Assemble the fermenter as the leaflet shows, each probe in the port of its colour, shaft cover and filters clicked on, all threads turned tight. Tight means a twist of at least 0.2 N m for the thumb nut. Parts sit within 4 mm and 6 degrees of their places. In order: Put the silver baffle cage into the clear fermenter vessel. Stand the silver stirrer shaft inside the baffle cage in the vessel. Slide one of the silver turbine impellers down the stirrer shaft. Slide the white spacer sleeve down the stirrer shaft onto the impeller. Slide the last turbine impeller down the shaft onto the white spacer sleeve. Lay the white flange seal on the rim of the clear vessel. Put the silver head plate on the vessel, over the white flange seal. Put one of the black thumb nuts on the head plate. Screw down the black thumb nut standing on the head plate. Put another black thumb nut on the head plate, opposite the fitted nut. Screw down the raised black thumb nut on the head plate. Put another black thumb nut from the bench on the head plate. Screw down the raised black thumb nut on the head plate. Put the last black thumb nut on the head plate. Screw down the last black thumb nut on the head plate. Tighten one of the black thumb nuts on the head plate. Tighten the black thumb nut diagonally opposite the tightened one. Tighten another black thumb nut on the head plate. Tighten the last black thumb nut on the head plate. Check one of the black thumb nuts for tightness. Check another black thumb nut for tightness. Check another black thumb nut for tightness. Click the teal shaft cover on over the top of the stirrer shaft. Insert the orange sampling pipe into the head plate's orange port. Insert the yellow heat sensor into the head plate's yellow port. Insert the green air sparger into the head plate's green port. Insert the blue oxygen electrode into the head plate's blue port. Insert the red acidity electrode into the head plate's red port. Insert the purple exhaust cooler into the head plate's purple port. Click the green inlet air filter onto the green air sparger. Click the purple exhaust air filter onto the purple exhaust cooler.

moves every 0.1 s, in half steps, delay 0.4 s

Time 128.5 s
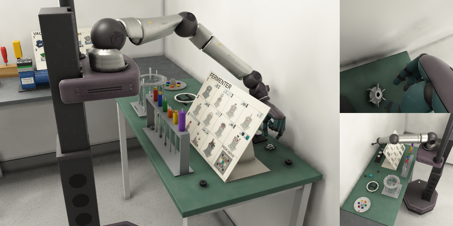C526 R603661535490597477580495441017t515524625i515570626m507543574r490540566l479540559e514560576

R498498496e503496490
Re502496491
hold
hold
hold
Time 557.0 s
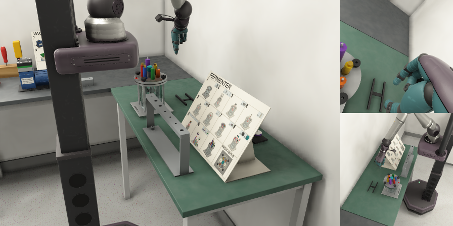C526 R506600633500600504487497599018t515524624i515569625m506544574r490540566l479540559e484474570

R498564499e505564504
R498560499e502562501
R500556497e500560500
R498556496e500560500
R498556496e499560502
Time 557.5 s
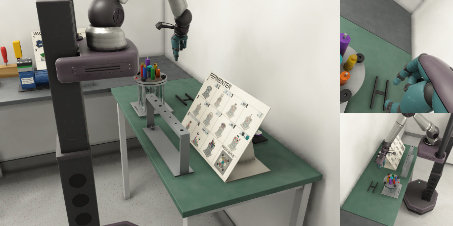C526 R506609633500600503488497599018t515524624i515569625m506544574r490540566l479540559e484482570

R498558496e500560503
R498554499e499558502
R498556499e502560501
R498556499e500558500
R498556496e500560500
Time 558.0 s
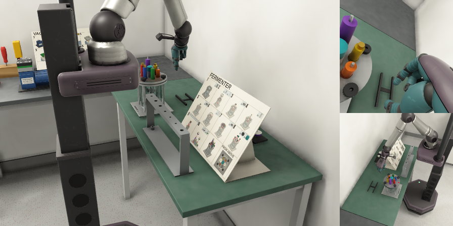C526 R506621633500600504488497599018t515524624i515569625m506544574r490540566l479540559e485494570

R498558496e500560500
R498558496e499560502
R498556499e499558502
R498548499e496554499
R498536499e494544495
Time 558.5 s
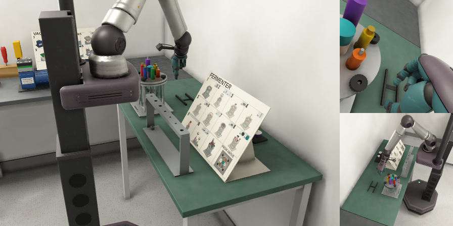C526 R506632633500600503488497599018t515524624i515569625m506544574r490540566l479540559e485505571

hold
hold
hold
hold
hold
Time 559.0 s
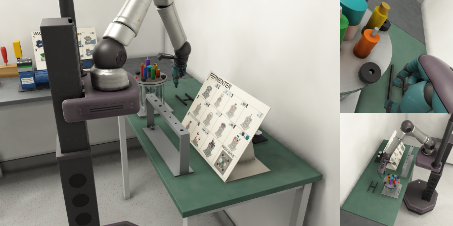C526 R506643633500600504488497599018t515524624i515569625m506544574r490540566l479540559e484516570

R500476497t500493500i500507500
R500446497
R500406497
R501378496
R510360488500502500500
